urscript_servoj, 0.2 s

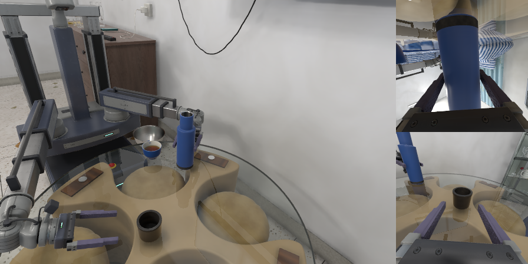R joints 16 145 145 -104 86 -89, 793 -143 523, 34 91 -25, 94 -35 0, 80. L joints 31 40 60 -96 83 91, 624 237 557, 60 -79 -11, 79 61 0, 80. Torso joints 93. Camera 1248 -248 1097, -65 57 -51, 63 77 6
servoj([0.2783, 0.145, 0.145, -1.8209, 1.4977, -1.5476]) # right
rq_move(0) # right
servoj([0.5349, 0.040, 0.060, -1.6786, 1.4525, 1.5807]) # left
rq_move(0) # left
set_torso([0.093])

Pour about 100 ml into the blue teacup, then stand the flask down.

servoj([0.5612, 0.039, 0.059, -1.6773, 1.4787, 1.5777]) # left
